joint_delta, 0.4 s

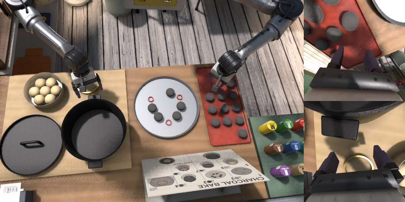R joints 95 66 -106 117 -107 58 -146, 510 -304 88, 39 16 -91, 39 -92 0, 94. L joints 100 61 -111 118 88 -77 16, 449 301 82, 1 0 -100, -64 -76 0, 54. Torso joints 426. Base. Camera 951 -84 1075, -37 6 -93, 2 100 6

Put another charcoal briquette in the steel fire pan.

R500500500500500501500500 L487608499481482494379500
